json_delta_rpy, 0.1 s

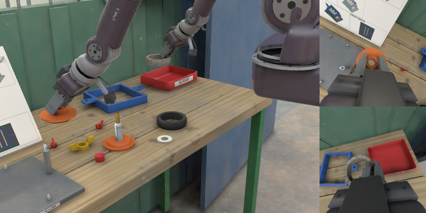R 621 -343 947, 67 -18 -72, -27 -96 0, 14. L 610 261 949, 68 8 -73, 12 -99 0, 35. Base. Camera -71 905 1312, 46 -80 -38, -87 -50 -1

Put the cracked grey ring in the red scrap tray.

{"right": {"position": {"x": 3.4, "y": -18.6, "z": -12.2}, "rotation": {"roll": 0.3, "pitch": -0.4, "yaw": -1.7}, "grip": 0.00}, "left": {"grip": 0.27}}
